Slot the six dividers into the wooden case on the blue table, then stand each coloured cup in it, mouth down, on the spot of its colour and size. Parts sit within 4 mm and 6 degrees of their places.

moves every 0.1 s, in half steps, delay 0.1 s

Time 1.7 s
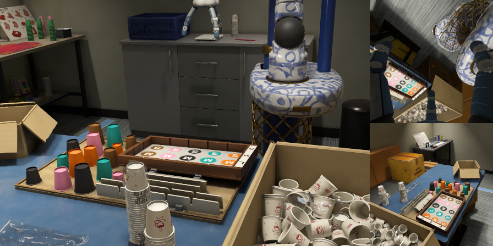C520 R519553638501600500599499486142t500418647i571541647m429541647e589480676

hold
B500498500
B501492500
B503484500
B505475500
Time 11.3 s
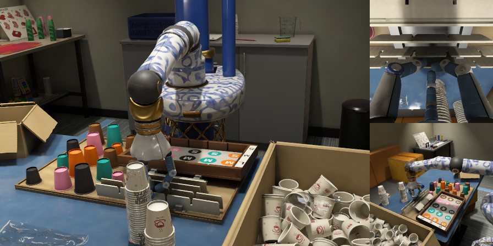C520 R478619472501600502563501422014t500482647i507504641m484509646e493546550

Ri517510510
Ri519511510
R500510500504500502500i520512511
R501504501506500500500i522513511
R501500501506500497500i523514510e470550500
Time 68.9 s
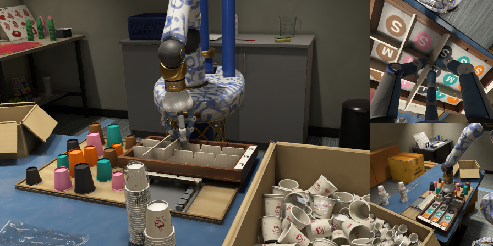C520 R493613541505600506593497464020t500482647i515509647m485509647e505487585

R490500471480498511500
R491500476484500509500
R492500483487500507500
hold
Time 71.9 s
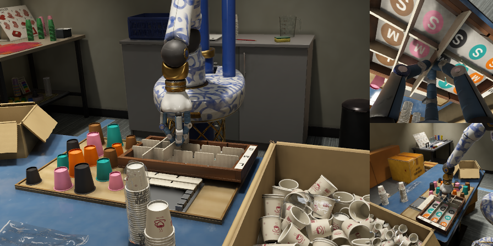C520 R491614534498600492594499465001t500490647i506505646m494505646e506487586

R500510500
R499512499e505508490
R499512499e505508490
R500508500
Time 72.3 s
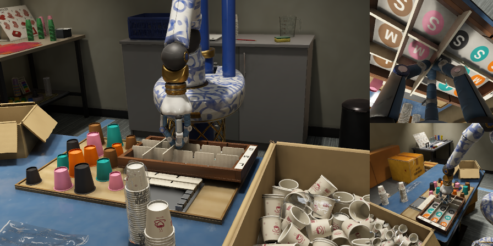C520 R490616534498600492594499465001t500490647i506505646m494505646e507488584

R500508500
R500510500
R500508500
Ri492491494m507491494
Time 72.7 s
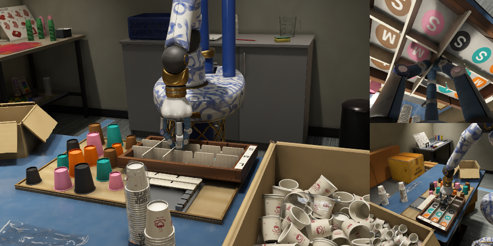C520 R490618534498600492594499465001t500490647i506505646m494505646e507489583

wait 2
Rt500505497i496496497m504496497
Rt500501500i500501500m500501500
Rt500499500i501501500m499501500
Rt500499500i502501500m499501500
Rt500498500i502500500m498500500
Rt500497500i503501500m497501500
Rt500496500i504501500m496501500
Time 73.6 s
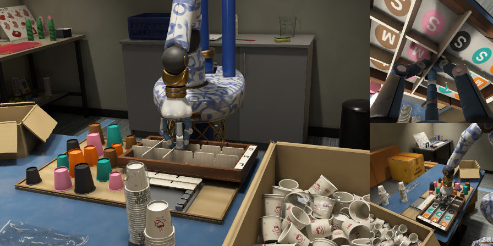C520 R490618534498600492594499465005t500488647i508506646m492506647e507489582

Rt500498500i503501500
hold
Ri501500500
Ri501500500
hold
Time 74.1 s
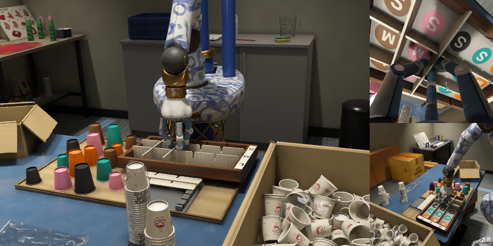C520 R490618534498600492594499465012t500485647i511507646m488507647e507489582

hold
R500490500t500495499i505503500m495503500
R499476499501502499500t500490499i510505500m490505500
R495462486504506499500t500485500i514508500m486508500
R491458467510510499500t500483500i516509500m484509500
